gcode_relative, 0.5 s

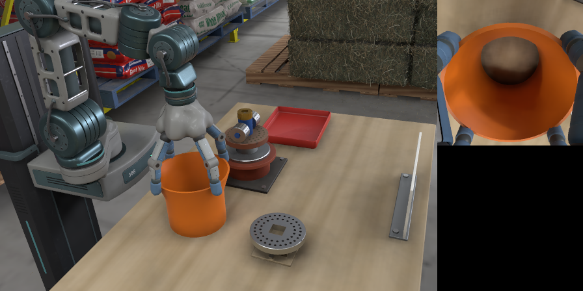R 443 -162 125, 1 0 -100, 87 -50 1, 150, tips 0 -83 158, 85 0 158, 0 85 158, -84 0 159. Base. Camera 826 -833 605, -37 79 -48, 92 38 -8

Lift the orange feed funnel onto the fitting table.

G91 G1 X-0.1 Y0.4 Z-1.0 A0.0 B0.0 C0.0 S155.1
M100 (thumb) 0.0 -38.3 -2.7
M100 (index) 59.8 0.0 0.5
M100 (middle) 0.0 60.0 0.3
M100 (ring) -58.7 0.0 0.6
